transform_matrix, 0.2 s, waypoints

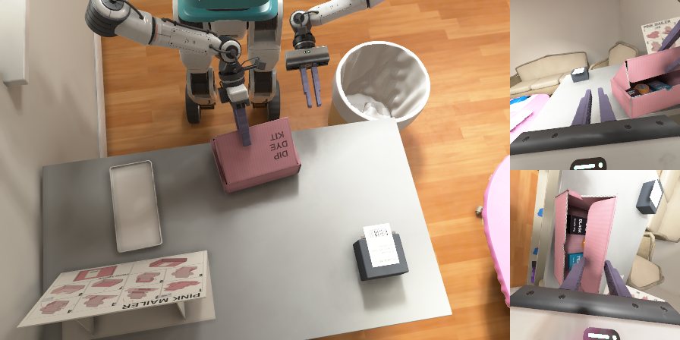R 519 40 902, 62 15 -77, 74 20 64, 46. L 407 252 888, 98 10 -18, 9 -99 -6, 16. Base. Camera 1039 26 2083, -33 3 -94, 4 100 2
right matrix: -0.250 0.742 0.622 0.519 0.968 0.198 0.154 0.040 -0.009 0.640 -0.768 0.902; gripper: 0.046
left matrix: 0.188 0.095 0.978 0.407 -0.044 -0.994 0.105 0.252 0.981 -0.063 -0.183 0.888; gripper: 0.016
base: 0.000 0.000 0.000

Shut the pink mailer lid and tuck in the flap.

right matrix: -0.258 0.598 0.759 0.511 0.966 0.163 0.200 0.038 -0.005 0.785 -0.620 0.875
left matrix: 0.226 -0.003 0.974 0.446 -0.232 -0.971 0.051 0.280 0.946 -0.237 -0.220 0.889; gripper: 0.050
